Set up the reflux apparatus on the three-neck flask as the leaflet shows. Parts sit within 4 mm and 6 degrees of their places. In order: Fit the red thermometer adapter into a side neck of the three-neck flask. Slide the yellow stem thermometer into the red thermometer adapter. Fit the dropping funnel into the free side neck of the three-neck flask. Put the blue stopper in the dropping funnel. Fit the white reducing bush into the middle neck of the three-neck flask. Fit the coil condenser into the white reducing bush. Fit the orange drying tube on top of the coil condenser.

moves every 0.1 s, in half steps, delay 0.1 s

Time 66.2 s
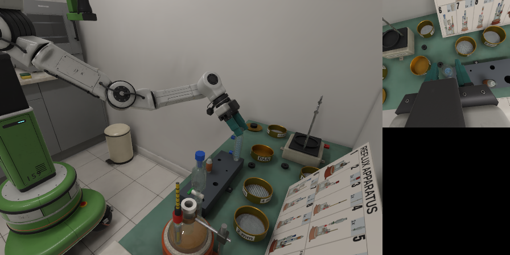C528 R551588421558571459442501419038e436554423

hold
hold
hold
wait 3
R500486500
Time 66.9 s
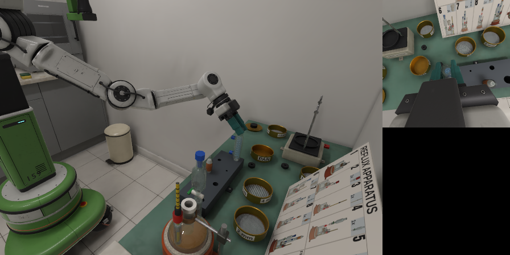C528 R551588421558570459442500419024e436554424

R500472500
R500454498e506492489
R498442498e507490486
R495424495
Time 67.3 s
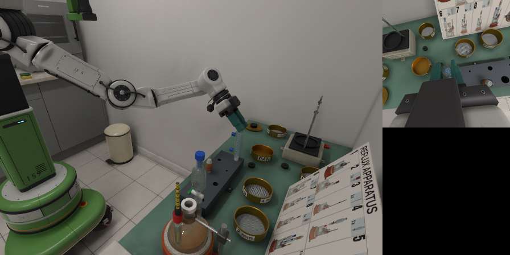C528 R551583421558570459442500419024e437553423

R488412490
R476414474
R463424459
R449444441
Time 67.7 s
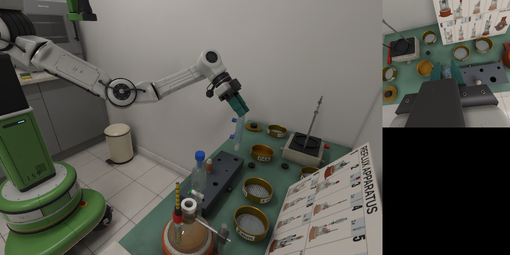C528 R548566418558570459442500418024e438552419

R438460429
R431474423
R428482421
R428484419
